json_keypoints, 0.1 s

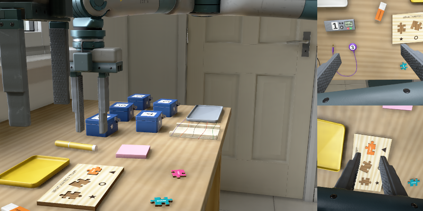R 717 -111 110, 0 0 -100, -100 7 0, 40. L 711 130 206, 0 0 -100, 0 -100 0, 128. Camera 490 615 314, 11 -97 -21, -99 -12 0
{"right": {"points": [716.8, -110.8, 229.7, 746.6, -113.0, 109.7, 686.8, -108.9, 109.8]}, "left": {"points": [711.5, 129.7, 326.1, 711.3, 55.8, 206.1, 711.2, 203.8, 206.2]}}

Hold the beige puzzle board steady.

{"done": true}
